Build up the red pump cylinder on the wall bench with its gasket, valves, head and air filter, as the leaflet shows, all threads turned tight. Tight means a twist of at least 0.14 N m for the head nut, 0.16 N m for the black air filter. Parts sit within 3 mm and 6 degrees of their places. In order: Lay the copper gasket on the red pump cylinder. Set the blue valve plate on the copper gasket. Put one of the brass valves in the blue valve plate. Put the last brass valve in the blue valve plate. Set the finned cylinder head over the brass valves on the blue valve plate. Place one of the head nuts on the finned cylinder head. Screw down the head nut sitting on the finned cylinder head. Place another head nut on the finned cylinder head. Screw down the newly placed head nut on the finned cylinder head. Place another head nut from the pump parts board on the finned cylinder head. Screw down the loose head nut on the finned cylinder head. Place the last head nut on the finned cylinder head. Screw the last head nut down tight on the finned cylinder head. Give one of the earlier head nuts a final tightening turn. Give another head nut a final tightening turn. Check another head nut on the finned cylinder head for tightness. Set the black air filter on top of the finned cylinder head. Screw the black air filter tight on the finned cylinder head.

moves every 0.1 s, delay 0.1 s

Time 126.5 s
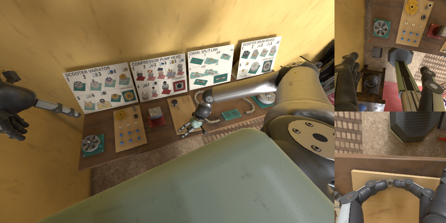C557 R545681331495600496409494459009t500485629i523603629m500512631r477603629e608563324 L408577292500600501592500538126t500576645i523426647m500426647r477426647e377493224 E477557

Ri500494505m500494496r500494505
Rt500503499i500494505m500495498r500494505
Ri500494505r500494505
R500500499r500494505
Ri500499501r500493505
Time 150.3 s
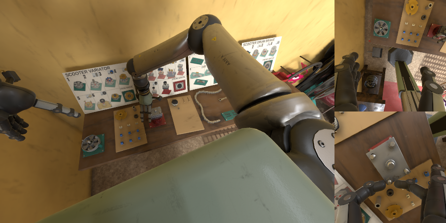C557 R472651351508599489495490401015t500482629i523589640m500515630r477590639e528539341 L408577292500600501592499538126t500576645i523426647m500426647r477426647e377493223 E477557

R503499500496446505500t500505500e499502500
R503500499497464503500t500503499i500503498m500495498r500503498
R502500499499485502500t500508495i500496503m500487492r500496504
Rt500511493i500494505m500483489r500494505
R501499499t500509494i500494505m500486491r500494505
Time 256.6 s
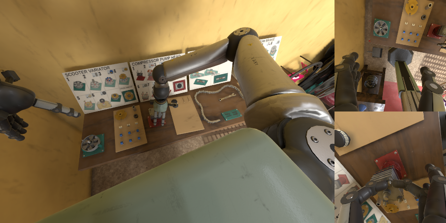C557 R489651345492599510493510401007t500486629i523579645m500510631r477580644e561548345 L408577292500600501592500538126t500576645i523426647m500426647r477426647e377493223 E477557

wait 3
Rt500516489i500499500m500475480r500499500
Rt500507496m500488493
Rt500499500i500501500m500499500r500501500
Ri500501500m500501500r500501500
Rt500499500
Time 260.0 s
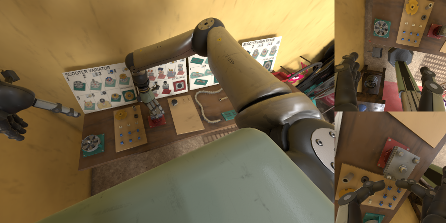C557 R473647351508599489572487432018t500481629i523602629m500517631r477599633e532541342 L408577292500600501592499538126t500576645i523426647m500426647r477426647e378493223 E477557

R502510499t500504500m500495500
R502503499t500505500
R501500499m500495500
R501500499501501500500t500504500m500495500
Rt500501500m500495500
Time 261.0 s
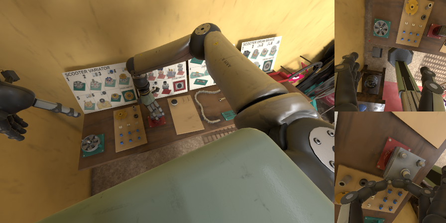C557 R472651351508599489572487431007t500486629i523600631m500510631r477597634e531544342 L408577292500600501592499538126t500576645i523426647m500426647r477426647e378493223 E477557

Rt500519487i500494505m500472477r500495504
R501500500500501500500i500493505m500471476r500495504
R501500500501503500500i500493504r500495503
R501500500501505500500i500493504r500497502
R501500500501506500500i500493504r500497502
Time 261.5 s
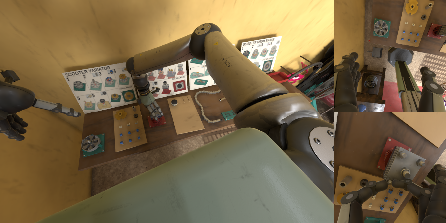C557 R472651351508599490570487429007t500486629i523590638m500511631r477589640e531545342 L408577292500600501592499538126t500576645i523426647m500426647r477426647e378493223 E477557

R501500500500507499500i500494503r500496502
R501500500500508499500i500494503r500497502
R501500499501508499500i500495503r500498501
R501500499501508499500r500497501
R501500499501508499500i500497502m500471475r500498501
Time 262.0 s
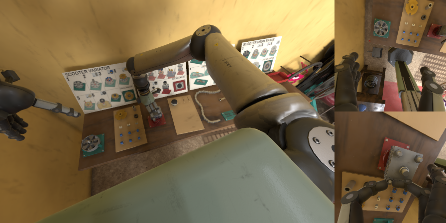C557 R472651351508599490559487420007t500486629i523582643m500511632r477586642e531546343 L408577292500600501592499538126t500576645i523426647m500426647r477426647e378493223 E477557

R501500499501509499500i500496502r500497501
R501500499500509499500r500496502
R501500499500509499500
R501500499501508499500
R501500499501508499500r500497501
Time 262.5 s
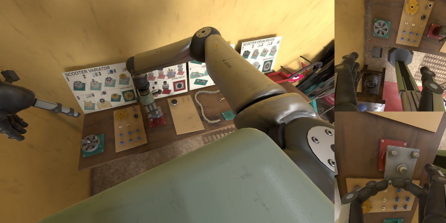C557 R472651351508599490545487412007t500487629i523578645m500511631r477581644e532547343 L408577292500600501592499538126t500576645i523426647m500426647r477426647e378493223 E477557

R501500499501509499500
R501500499501509499500
R501500499500508499500
R501500499500509499500
R501500499501509499500e497499501
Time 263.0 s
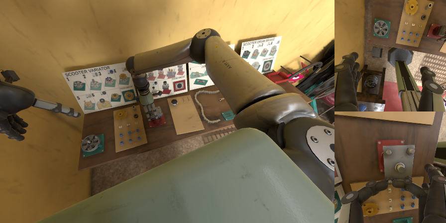C557 R472651351508599489529488405007t500486629i523578645m500511631r477578645e532548343 L408577292500600501592499538126t500576645i523426647m500426647r477426647e378493223 E477557

R501500499501508500500
R501500499501507500500e498497500
R501500499500505499500
R501500499500503499500
R501500499500503500500
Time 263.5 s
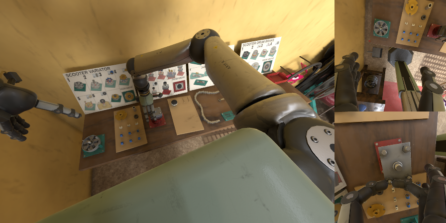C557 R472652351508599490520488403007t500486629i523578645m500511631r477578645e531548343 L408578292500600501592500538126t500576645i523426647m500426647r477426647e377493223 E477557

R501500499500503500500
R501500499500504500500e497497499
R501500499501504500500e498498500
R501500499501503499500
R501500499500503499500
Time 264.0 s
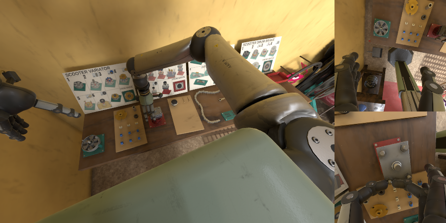C557 R472652351507599490515489402007t500486629i523578645m500511631r477578645e532547343 L408578292500600501592499538126t500576645i523426647m500426647r477426647e377493223 E477557

R501500499500503500500
R501500499500504500500
R501500499500504500500
R501500499500503500500
R501500499500503499500
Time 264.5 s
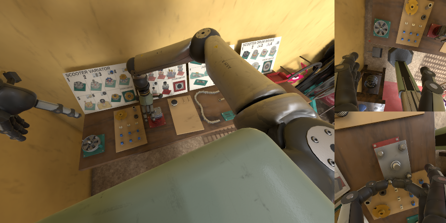C557 R472652351507599490510489401007t500486629i523578645m500511631r477578645e532548343 L408578292500600501592499538126t500576645i523426647m500426647r477426647e377493223 E477557

R501500499500504499500
R501500499500504500500
R501499499500499500500
R501499499500498500500
hold
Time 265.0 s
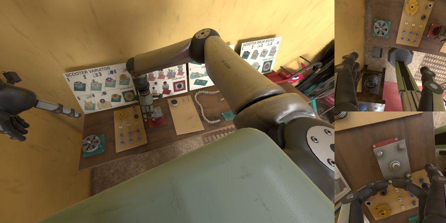C557 R472652351508599490508489401006t500486629i523578645m500511631r477578645e531548342 L408578292500600501592499538126t500576645i523426647m500426647r477426647e377493223 E477557

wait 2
Rt500515490m500475480
Rt500506497m500489494
Rt500499500m500499500
Rm500501500
Rt500499500
Rt500498500m500502500
Rt500497500i500502499m500504500r500502499
Rt500494500i500512494m500507500r500512494
Rt500496499i500517491m500506499r500514492
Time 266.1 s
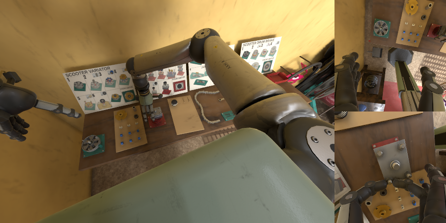C557 R472652351508599490508489401014t500483629i523581644m500514632r477581644e531548342 L408578292500600501592499538126t500576645i523426647m500426647r477426647e378493223 E477557

Ri500516490m500503499r500514492
Ri500512491r500513491
Ri500508493r500511492
Ri500507494r500507494
Rr500504496
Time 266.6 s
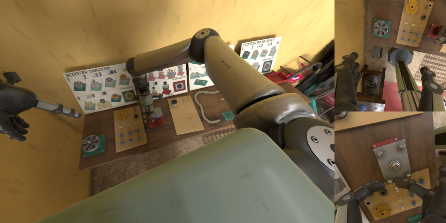C557 R472652351508599490508489401019t500481628i523599632m500517631r477600632e531548342 L408578292500600501592499538126t500576645i523426647m500426647r477426647e378493223 E477557

hold
Rr500504496
R501497500r500504496
R501489499r500504496
R502481499500498501500t500501501e501485499
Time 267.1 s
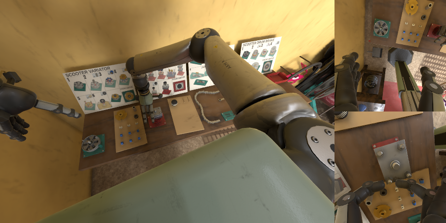C557 R472651351508599490508489401019t500480628i523602629m500517631r477599633e531548342 L408578292500600501592499538126t500576645i523426647m500426647r477426647e378493223 E477557

R504480500501489502500r500502498
R507483500501479503500
R511487501501470504500
R515491503500464506500r500502498
R518494504500461506500
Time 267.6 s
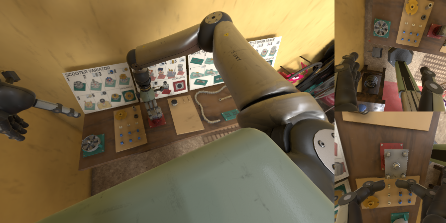C557 R475642352505600493543492410018t500481629i523602629m500517631r477597634e536538343 L408577292500600501592499538126t500576645i523426647m500426647r477426647e378493223 E477557

R520496505499460506500e521486501
R519499504498460506500e520490501
R518503504497461506500e515492500
R515507503496462505500e508497500
R511510503496464504500
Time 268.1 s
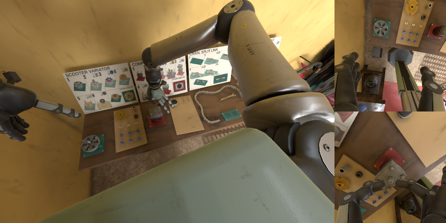C557 R484642354499600492593498463018t500481629i523602629m500517631r477595635e547532343 L408578292500600501592500538126t500576645i523426647m500426647r477426647e377493223 E477557

R506513501497474503500e499511502
R503516500498484502500e499517503
R502516500499493501500e496515502
R502515499500498500500t500501500m500498500r500507494e494512501
R501509499t500505500m500495500e497509501
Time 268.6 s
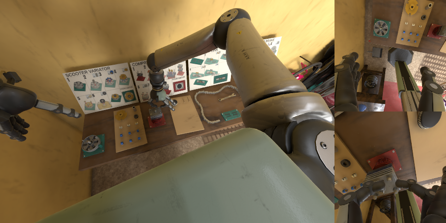C557 R486650355499599487600501497018t500481629i523602629m500517631r477595635e548537344 L408578292500600501592500538126t500576645i523426647m500426647r477426647e377493223 E477557

Rm500495500e499506501
Rt500505500m500495500
R501499499500501500500t500504500m500495500
R501500499t500499500m500495500
R501500499500501500500t500498499m500498500
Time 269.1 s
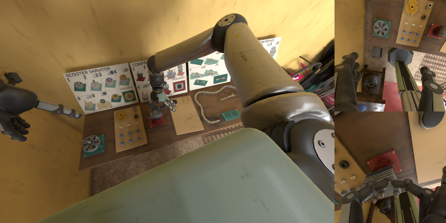C557 R486653355499599487600501496007t500486630i523602629m500511631r477600632e548540344 L408578292500600501592499538126t500576645i523426647m500426647r477426647e377493223 E477557

Rt500503498i500499501m500495497r500502499
Ri500497503r500500499
Rt500504498m500495497r500499500
Ri500496504m500494497r500497502
R501500499t500504498i500496503
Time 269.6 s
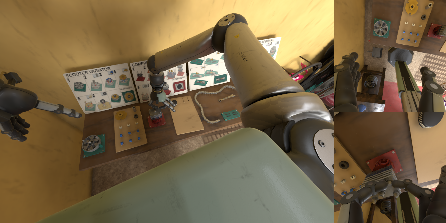C557 R486653355499599487600501496007t500486629i523600632m500510631r477599631e548540345 L408578292500600501592500538126t500576645i523426647m500426647r477426647e377493223 E477557

R501500499500501500500i500498502m500492496
R501500499500503499500t500505497r500498502
R501500499500505499500t500506497i500498501m500491495r500497502
R501500499500506499500i500499500m500490495r500497503
R501500499500507499500t500507496m500489494r500496503
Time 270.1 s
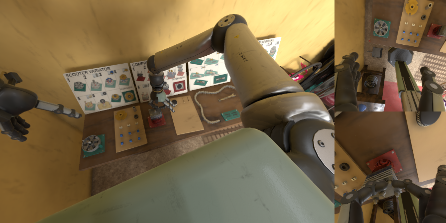C557 R486653355499599487600500490007t500486629i523596635m500510631r477596634e548540345 L408578292500600501592500538126t500576645i523426647m500426647r477426647e377493223 E477557

R501500499500508499500i500497502
R501500499500508499500t500508496i500496503m500488493r500497502
R501500499500508499500t500508495m500487492r500498501
R501500499500509499500t500509495i500497502m500486492r500498501
R501500499500509499500
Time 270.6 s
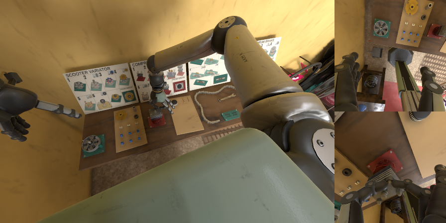C557 R486653355499599487597498477007t500486629i523592637m500511631r477592637e548541345 L408578292500600501592500538126t500576645i523426647m500426647r477426647e377493223 E477557

R501500499501507499500t500510494i500498502m500484490r500498501
R501501499501504499500
R501501499500503499500t500511493i500497502m500483489r500498501
R501501499499503500500i500499500m500482488r500498501
R501501499500503500500
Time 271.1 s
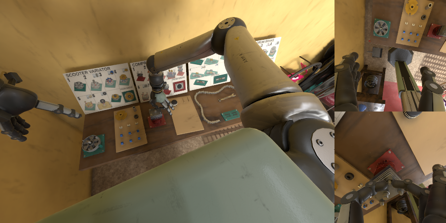C557 R486653355500599487595496468007t500486629i523589639m500511631r477589639e548542345 L408578292500600501592499538126t500576645i523426647m500426647r477426647e377493223 E477557

R501500499500504500500t500512492i500498501m500481487r500498502
R501500499500504499500
R501501499500503499500t500513492i500497502m500479486r500498502
R501501499500503500500
R502500499500503500500t500514491i500498501m500478484r500498501
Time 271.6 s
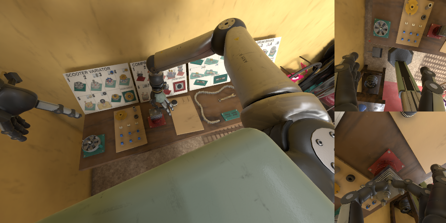C557 R486653355500599487593496463007t500486629i523587640m500511631r477587641e548542345 L408578292500600501592499538126t500576645i523426647m500426647r477426647e377493223 E477557

R502501499500503500500
R501501499500504499500t500515490i500497501m500477483
R502501499500504499500i500498501m500476483r500498501
R502501499500503500500
R502501499500503500500t500516489i500498501m500475481r500497501
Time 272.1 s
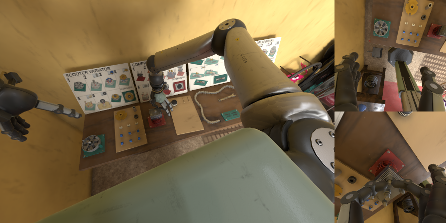C557 R486653355499599487591495458007t500486629i523584642m500511631r477584642e549543345 L408578292500600501592499538126t500576645i523426647m500426647r477426647e377493223 E477557

R502501499500503499500
R502501499500504499500t500517489i500497501m500474480r500498501
hold
Rt500518487i500498501m500473478r500498501
R502501499500502500500
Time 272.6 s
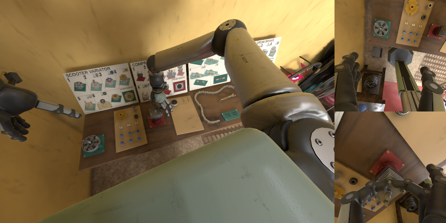C557 R486653355499599487589495454007t500486629i523581643m500511631r477581643e549543345 L408578292500600501592499538126t500576645i523426647m500426647r477426647e377493223 E477557

Ri500498501m500472477r500498501
hold
R501499499500500500500
Ri500499501r500498501
hold
hold
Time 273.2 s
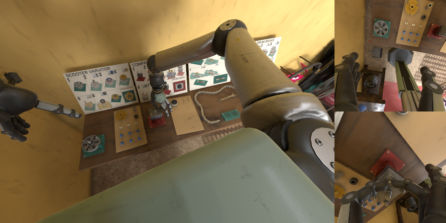C557 R486653355499599487588495454007t500486629i523579644m500511631r477579645e550543345 L408578292500600501592500538126t500576645i523426647m500426647r477426647e377493223 E477557

Rt500517488m500474479
R501500499t500508495m500487492
R502500499500501499500t500499500m500499500r500501500
Rm500501500
Rt500499500
Rt500499500m500502500
Rt500498500m500503500r500499500
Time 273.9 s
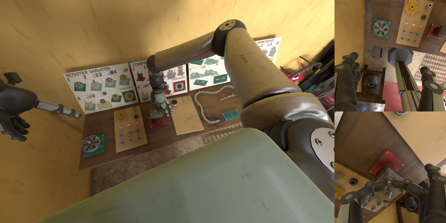C557 R487653355500599487588494453009t500484629i523578645m500512631r477579645e549543345 L408578292500600501592499538126t500576645i523426647m500426647r477426647e377493223 E477557

Rt500494500i500505498m500507500r500504498
Rt500493500i500514492m500506500r500513493
Rt500496500i500516491m500504500r500515491
Rt500500499i500513491r500513491
Rt500502500i500511491r500510492
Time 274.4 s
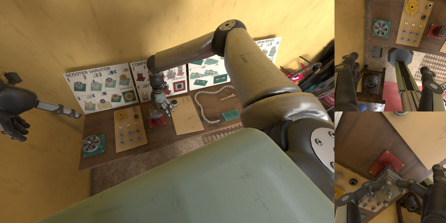C557 R487653355500599487588494453021t500479629i523593637m500518631r477591638e549543345 L408578292500600501592499538126t500576645i523426647m500426647r477426647e377493223 E477557

Ri500505496r500510493
Ri500509492
Ri500507493
R501492500i500504496r500502498
R502483500500498500500t500499500i500504496r500501499
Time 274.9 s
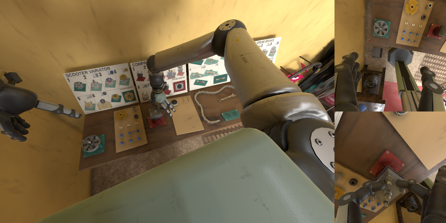C557 R487653355500599487588494453019t500481629i523600632m500518631r477601630e549543345 L408578292500600501592500538126t500576645i523426647m500426647r477426647e377493223 E477557

R506487504501493500500t500496500i500504496m500504500
R511499509502486500500t500492500i500504496m500507500
R518508517502480500500t500490500m500510499
R525512523503476500500t500488502m500511500
R530514528504475501500t500491501m500509500e512506501
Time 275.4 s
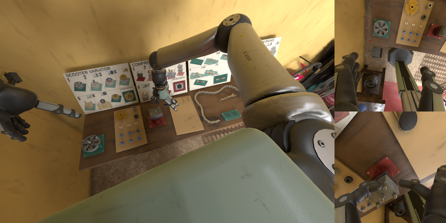C557 R492651361502600490597495475034t500473629i523599633m500525631r477602629e551540345 L408578292500600501592499538126t500576645i523426647m500426647r477426647e377493223 E477557

R535515532504475501500i500504496e517511501
R535516533503475501500e517515501
R533517530503474501500t500499500e513514500
R527517524504475502500i500504496e512513499
R520518518504477502500e511514500
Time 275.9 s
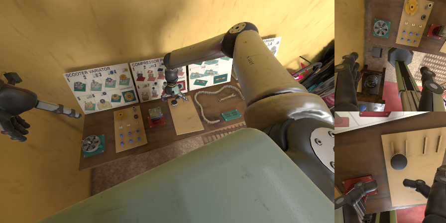C557 R509660377503600498598498522049t500466630i523598633m500532631r477602629e558545345 L408578292500600501592500538126t500576645i523426647m500426647r477426647e377493223 E477557

R513516511502483502500e505512500
R507514505501490501500e499510500
R502507502i500504496e498507500
R501503499501499500500e498505501
Re499502500
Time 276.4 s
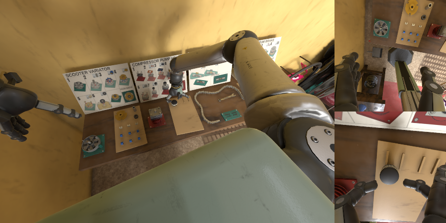C557 R514667382501600501590499543049t500466630i523598633m500532631r477602629e562550344 L408578292500600501592500538126t500576645i523426647m500426647r477426647e377493223 E477557

hold
R500499498500500500500i500504496
hold
hold
R499499499
Ri500504496
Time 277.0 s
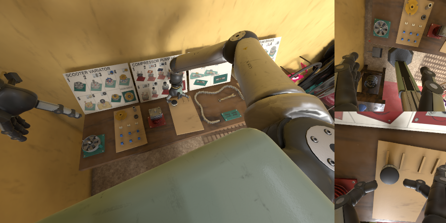C557 R514667382501600501590499543049t500466630i523598634m500532631r477602629e562550344 L408578292500600501592500538126t500576645i523426647m500426647r477426647e377493223 E477557

hold
hold
R501505498
R501511498
R501515498i500504497
R501515499
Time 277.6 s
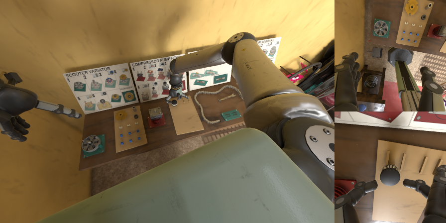C557 R514670382501600501590499543049t500466630i523597634m500532631r477602629e561552345 L408578292500600501592500538126t500576645i523426647m500426647r477426647e377493223 E477557

R501512499
R501509499i500504496
hold
Ri500504497
R500499499t500501499i500503497m500498500
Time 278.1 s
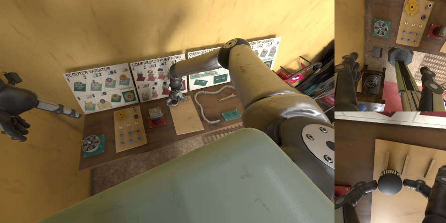C557 R514676382501600501590499543049t500466630i523599632m500532631r477602629e560556344 L408578292500600501592500538126t500576645i523426647m500426647r477426647e377493223 E477557

Rt500504499m500495500
Rt500504499
Rm500495500
Rt500504500m500499500
Rt500504499m500497498
